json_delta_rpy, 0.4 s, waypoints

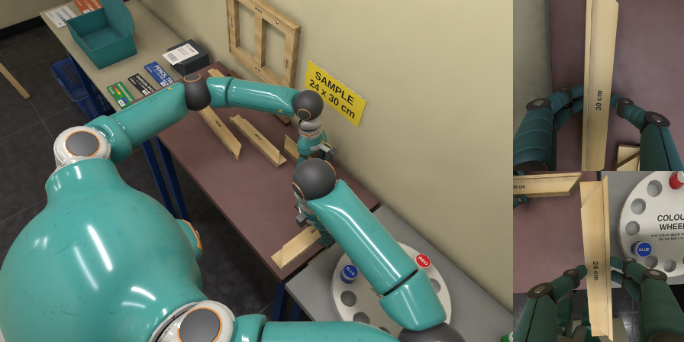R 406 -164 131, 20 -2 -98, 0 -100 2, 29, tips 0 -24 145, 12 22 146, -12 22 146. L 585 14 19, 10 -17 -98, -100 -1 -10, 32, tips 0 23 144, 12 -26 146, -12 -26 147. Base. Camera 65 -372 863, 37 46 -81, 79 -62 0

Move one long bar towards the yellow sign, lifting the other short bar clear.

{"right": {"position": {"x": -0.1, "y": 0.0, "z": 0.7}, "grip": 0.12, "thumb": {"thumb_x": 0.0, "thumb_y": 33.6, "thumb_z": -16.3}, "index": {"index_x": 0.0, "index_y": -25.9, "index_z": -9.8}, "middle": {"middle_x": 0.0, "middle_y": -26.0, "middle_z": -11.0}}, "left": {"position": {"x": 0.0, "y": 0.0, "z": 15.0}, "rotation": {"roll": 0.1, "pitch": 0.6, "yaw": 0.1}, "grip": 0.41, "thumb": {"thumb_x": 0.0, "thumb_y": 11.7, "thumb_z": 0.9}, "index": {"index_x": 0.0, "index_y": -7.8, "index_z": 0.0}, "middle": {"middle_x": 0.0, "middle_y": -7.8, "middle_z": 0.0}}, "base": {"forward": -0.1, "left": 0.2, "turn_left": 0.0}}
